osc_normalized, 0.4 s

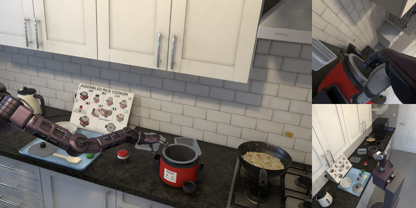R 630 -549 163, 40 -42 -81, 56 -59 58, 58, tips 9 -5 102, 18 66 105, 3 66 105, -11 67 103, -23 69 92. Base. Camera -503 -1274 991, 76 52 -40, 58 -81 5

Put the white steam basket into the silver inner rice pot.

[-0.023, 0.076, 0.179, 0.000, 0.000, 0.000, -1.00, 0.015, 0.008, 0.012, 0.000, 0.082, -0.007, 0.000, 0.077, 0.005, 0.000, 0.091, -0.002, -0.001, 0.063, -0.030, 0.000, 0.000, 0.000]
